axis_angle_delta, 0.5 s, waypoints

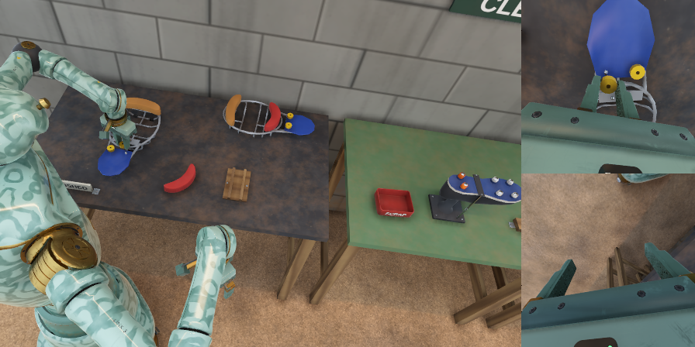R 339 -379 205, 0 0 -100, -1 100 0, 110. L 379 246 114, -2 0 -100, -40 92 1, 25. Base. Camera 112 -686 1218, 43 40 -81, 78 -62 11

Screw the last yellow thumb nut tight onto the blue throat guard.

right position: 0.0 0.1 0.0
left position: 0.0 -0.4 -1.8; rotation: 0.05 -0.17 0.98 1.4; gripper: 1.5
base: 0.0 0.0 0.0
